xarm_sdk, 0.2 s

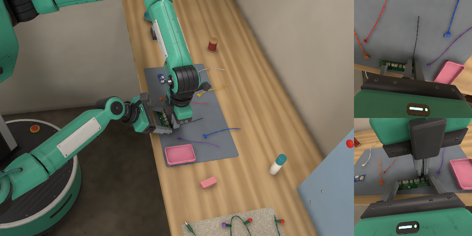R 613 292 16, 52 66 -54, 78 -62 0, 85. L 656 300 21, -2 -1 -100, 79 -62 0, 7. Camera 921 -279 870, -25 56 -79, 84 53 10
right.set_servo_cartesian([612.8, 291.9, 16.0, 180.0, -57.6, 51.6])
right.set_gripper_position(656)
left.set_servo_cartesian([655.8, 299.6, 20.5, -179.8, 1.2, 51.9])
left.set_gripper_position(54)

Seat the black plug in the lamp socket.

right.set_servo_cartesian([613.1, 291.5, 7.1, 180.3, -56.6, 51.3])
right.set_gripper_position(655)
left.set_servo_cartesian([656.2, 300.3, 15.9, -179.7, 1.3, 51.9])
left.set_gripper_position(34)
